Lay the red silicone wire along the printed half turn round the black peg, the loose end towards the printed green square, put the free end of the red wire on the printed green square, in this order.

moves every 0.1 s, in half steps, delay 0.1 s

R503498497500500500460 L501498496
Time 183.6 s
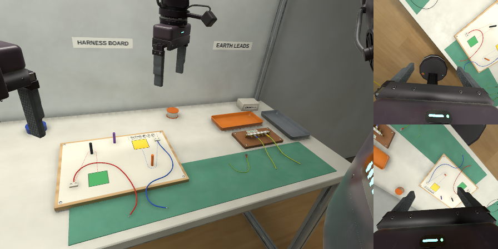C531 R493552392500600500461500408110e565465377 L444552304500600500539500592110e458474232

R511506503499494507460
R524516509497486517460e551518510
R536528509496478524500e575534514
R537538502499472527460e589566520
R527542490500472525460
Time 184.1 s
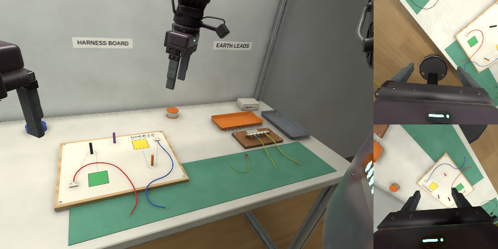C531 R499559394484599497477493403066e582475381 L444552304500600500539500592110e458474232

R514540477500474520460
R508536472503476517500e541564506 L499500496
R502542460505472515500e533544501
R495554439505464515500e518520498
R492566422503458514500e501530504
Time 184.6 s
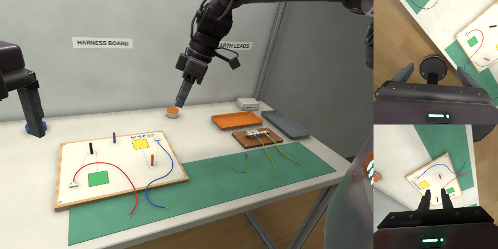C531 R499572384469595492506494400026e594490382 L443552304500600500539500592110e458475232

R483568417502456510500e488586516
R476566418499456507500e473648516
R472568420493454502500e458676504
R462566413489448500500e429650496
R462564416489446497500e414598494
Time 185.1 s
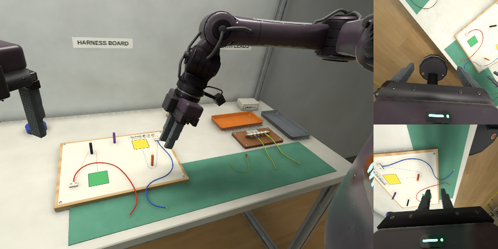C531 R491591362471592473549490414026e585523384 L444552305500600500539500592110e458475232

R465558427489446497500e408560495
R471548444494448497500e411536494
R475540459500450497500e415522493
R483530475510456498500e424504496
R490522485518460498500e433492497
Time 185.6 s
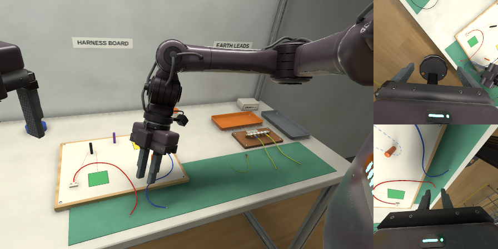C531 R483604348491592462584486447026e562532383 L443552304500600500539500592110e458474232

R496512490531464499500e438482498 L503498497
R498506493541468498500e441476498
R500500494545474499500e441474495
R500496494542478499500e440470493
R501496499528486500500
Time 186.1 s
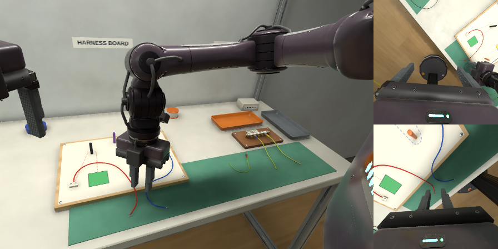C531 R482606347500600495596499471026e546525382 L444552304500600500539500592110e458474232

hold
hold
hold
hold
hold
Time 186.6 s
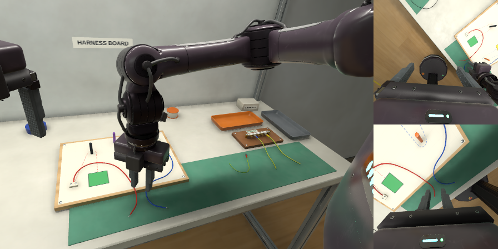C531 R482606348500600500596500473026e545524382 L444552304500600500539500592110e458474232

R501496493
R501496493e490492499
Re490492499
hold
R503498497
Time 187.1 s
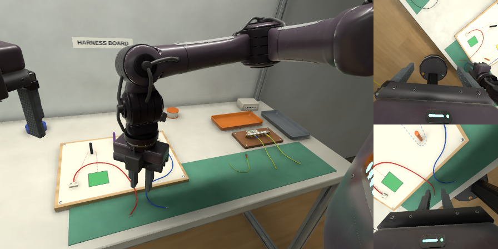C531 R482606347500600500596500473026e544523382 L444552304500600500539500592110e458474232

hold
R498504493
R491520483e477500492
R485536478e467500488
R487546479500498500500e464498485
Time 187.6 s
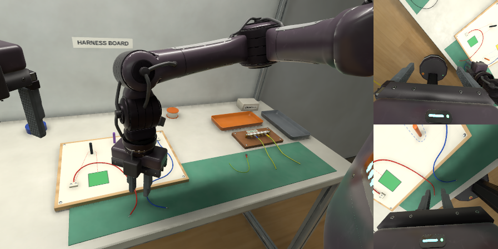C531 R480610344500600500596500473026e541523381 L444552304500600500539500592110e458475232

R491550483e469498486
R496540490e474496489
R500526494e484500493
R500510497
hold
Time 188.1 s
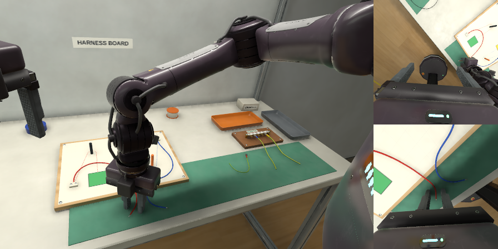C531 R478619342500600500597500474026e536523379 L444552304500600500539500592110e458475232

hold
R501500499501500499474
hold
hold
hold
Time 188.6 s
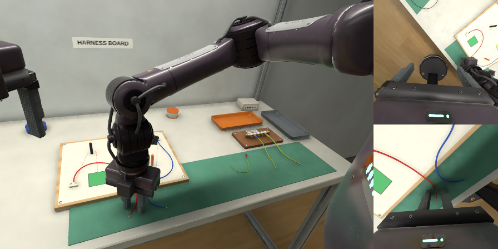C531 R478619342500600500597500474025e536523379 L444552304500600500539500592110e458475232

hold
hold
hold
hold
R504496499
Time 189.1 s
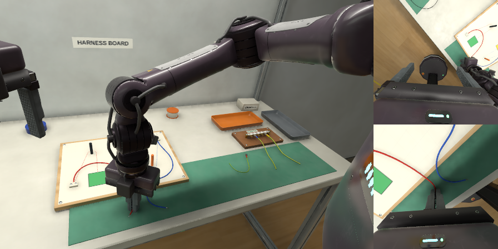C531 R478619342500600500597500474002e536523379 L444552304500600500539500592110e458475232

R504486499500500500500
R500472497
R500460497
R500460497e494476503
R500476497
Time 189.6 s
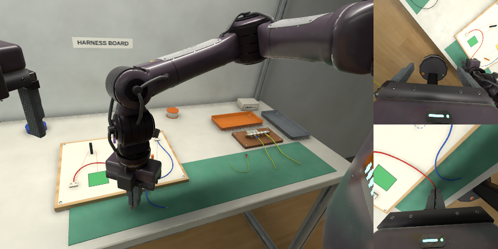C531 R479612342500600500597500474002e537519380 L444552304500600500539500592110e458474232

hold
hold
hold
hold
hold
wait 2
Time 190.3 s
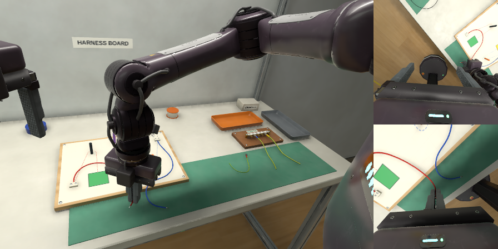C531 R478612342500600500597500474002e536518380 L444552304500600500539500592110e458474232

R492480509500488503500e496480501
R479456522501474504500e497460506
R465434536504460507500e497450506
R457420545506450508500e496434504
R446414553507446507500e490436499
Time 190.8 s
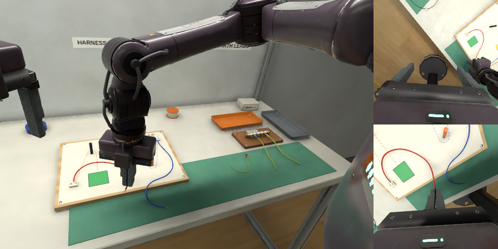C531 R471599350495600502600505502002e537507382 L444552304500600500539500592110e458475232

R440416559507444507500e486440492
R435424562509444506500e479432485
R430428566510446507500e471436478
R426434571511450505500e463454472
R425444572511452505500e456470468
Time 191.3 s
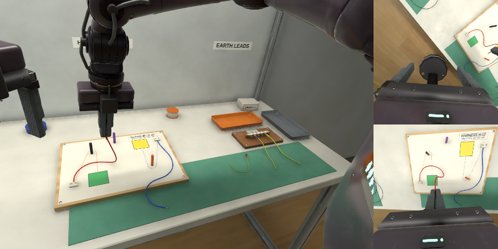C531 R453578369488599505585507552002e532490378 L444552304500600500539500592110e458474232

R426450571511452503500
R428452566510452501500
R432456562510456501500
R439464560511460503500
R446472556511468503500
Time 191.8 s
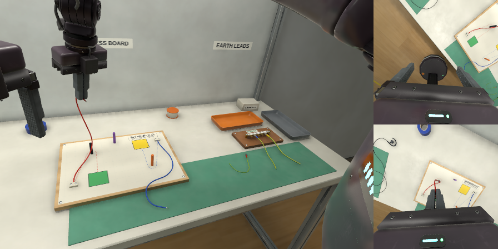C531 R433567388484598508556502583002e517486366 L443552304500600500539500592110e458474232

R454484553509478503500
R467514543507492507500
R479550530506504508500
R496580521503510508500
R506596511502512507500
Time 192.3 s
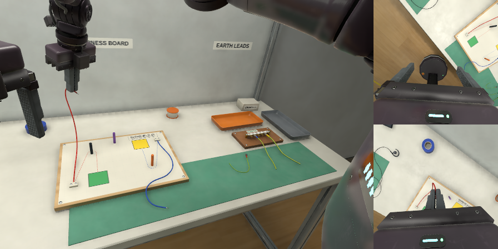C531 R424575399479597512550500586002e508496359 L443552304500600500539500592110e458474232

R513606504499512504500
R517606497497512503500
R530598492499512501500
R548586491499514499500
R571564487490520487500
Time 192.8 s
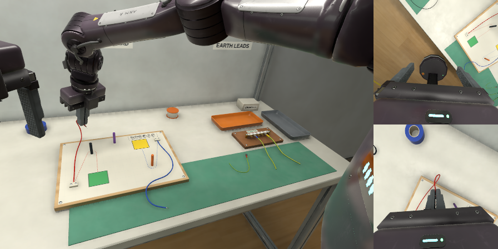C531 R430603400479597513560502580002e511510363 L443552304500600500539500592110e458474232

R585546482480526478500
R586528469480534478500
R584516453484542482500
R580506443488550486500
R572502436493558490500
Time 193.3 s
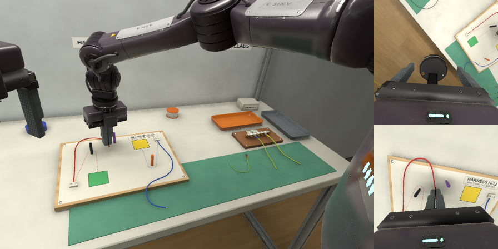C531 R451611391498600501585501553002e520512371 L443552304500600500539500592110e458474232

R561502431496570496500e546504536
R548504430499580499500e537506525
R531504427499580499500e520516511
R514504425499572499500
R497504431500560500500
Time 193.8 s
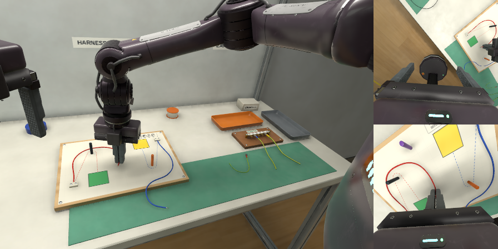C531 R462613372500600500599500486002e530514378 L444552304500600500539500592110e458474232

R481504442500550500500
R470508460500538500500
R464510477500528500500
R467510491500520500500
R473508499500512500500
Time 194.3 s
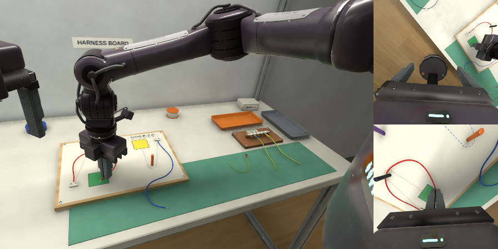C531 R454615363500600500588500453002e522519371 L443552304500600500539500592110e458474232

R484504499500506500500
hold
R503498497501500501500
hold
hold
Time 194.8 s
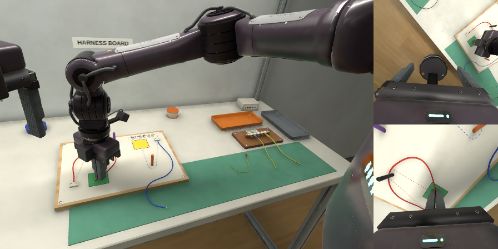C531 R452616363500600500587500451002e520519370 L444552304500600500539500592110e458474232

R501498499500500500514
R501494499
R503478497
R503458497500500500538
R501438499e500470506
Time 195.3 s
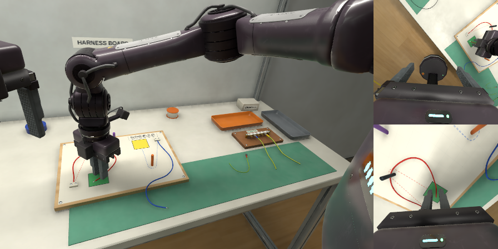C531 R452612363500600500587500451030e521517371 L443552304500600500539500592110e458474232

R501426499e497450506
R503430497e494446503
R503442497e492456500
R501456496e491468497
R503470497e493478499
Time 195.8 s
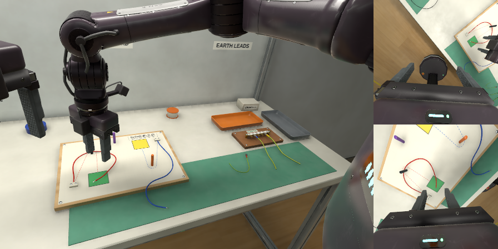C531 R452595363500600500587500451045e522505373 L444552304500600500539500592110e458475232

R501484499
hold
hold
hold
R503498497
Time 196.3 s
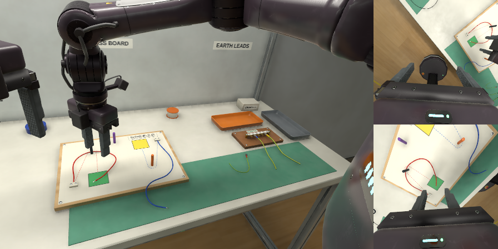C531 R452594363500600500587500451045e522503373 L444552304500600500539500592110e458474232

hold
hold
hold
hold
hold
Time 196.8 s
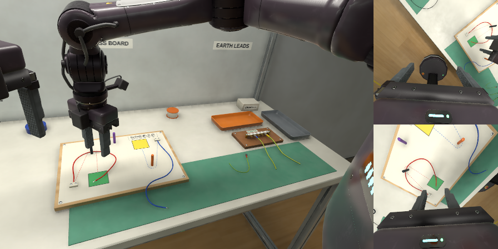C531 R452594363500600500587500451045e522503373 L444552304500600500539500592110e458474232

done
